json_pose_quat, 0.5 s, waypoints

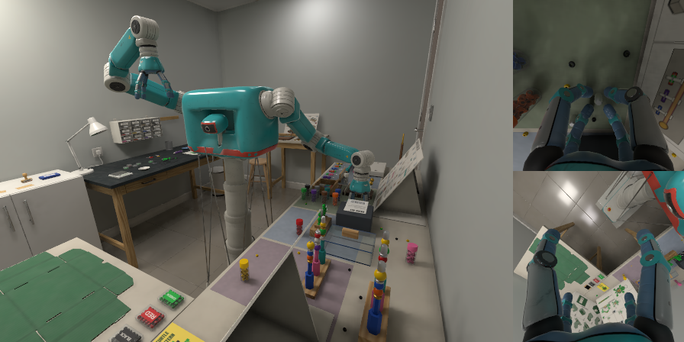R 349 -60 518, 0 0 -100, 0 100 0, 126, tips 0 -73 123, 72 0 123, 0 72 123, -72 0 123. L -105 585 18, 1 0 -100, -72 69 -1, 26, tips 0 20 123, 20 0 123, 0 -19 123, -20 0 123. Base. Camera 935 734 496, -80 -52 -29, -53 85 -5
{"right": {"position": [0.349, -0.060, 0.518], "rotation": [0.001, 0.000, -1.000, 0.000], "gripper": 0.126, "thumb": [0.000, -0.073, 0.123], "index": [0.072, 0.000, 0.123], "middle": [0.000, 0.072, 0.123], "ring": [-0.072, 0.000, 0.123]}, "left": {"position": [-0.105, 0.585, 0.018], "rotation": [0.006, -0.393, 0.920, -0.004], "gripper": 0.026, "thumb": [0.000, 0.020, 0.123], "index": [0.020, 0.000, 0.123], "middle": [0.000, -0.019, 0.123], "ring": [-0.020, 0.000, 0.123]}, "base": [0.000, 0.000, 0.000]}

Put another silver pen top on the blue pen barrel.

{"left": {"position": [-0.105, 0.585, 0.010], "rotation": [0.006, -0.393, 0.920, -0.003], "gripper": 0.025, "ring": [-0.019, 0.000, 0.123]}}
